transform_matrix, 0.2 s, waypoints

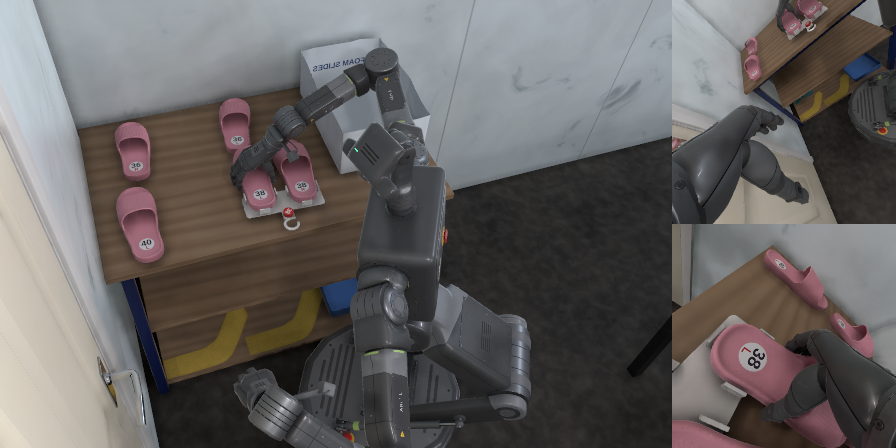R 465 -272 45, 1 0 -100, 87 48 1, 83, tips 15 -4 125, 21 93 125, 4 95 125, -12 97 121, -27 99 105. L 240 452 215, -1 2 -100, -56 83 2, 96, tips 15 11 123, 21 -105 125, 4 -104 125, -13 -105 121, -28 -103 103. Base. Camera 66 992 1487, 8 -63 -78, -98 -18 5
right matrix: -0.485 0.875 0.009 0.465 0.875 0.485 0.002 -0.272 -0.003 0.008 -1.000 0.045; gripper: 0.083; thumb: 0.015 -0.004 0.125; index: 0.021 0.093 0.125; middle: 0.004 0.095 0.125; ring: -0.012 0.097 0.121; little: -0.027 0.099 0.105
left matrix: -0.832 -0.555 -0.012 0.240 -0.555 0.831 0.020 0.452 -0.001 0.023 -1.000 0.215; gripper: 0.096; thumb: 0.015 0.011 0.123; index: 0.021 -0.105 0.125; middle: 0.004 -0.104 0.125; ring: -0.013 -0.105 0.121; little: -0.028 -0.103 0.103
base: 0.000 0.000 0.000

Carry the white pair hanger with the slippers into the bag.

right matrix: -0.485 0.875 -0.001 0.464 0.875 0.485 -0.007 -0.271 -0.005 -0.004 -1.000 0.045; gripper: 0.069; thumb: 0.012 0.025 0.126; index: 0.021 0.077 0.126; middle: 0.005 0.086 0.125; ring: -0.013 0.091 0.122; little: -0.027 0.102 0.104
left matrix: -0.832 -0.555 -0.013 0.240 -0.555 0.831 0.019 0.452 0.000 0.023 -1.000 0.215; middle: 0.004 -0.105 0.125
